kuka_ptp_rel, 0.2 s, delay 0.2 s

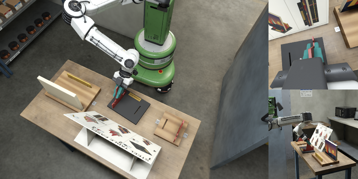R joints 29 101 -114 120 -132 75 -67, 797 105 102, 62 -11 -78, -16 -99 1, 9. Torso joints 452. Base. Camera 1237 434 1090, -45 -23 -87, -43 90 -1

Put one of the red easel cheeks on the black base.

PTP_REL {A1 -0.01, A2 0.10, A3 0.10, A4 0.16, A5 0.11, A6 0.12, A7 0.08}
GRIP(31.2)
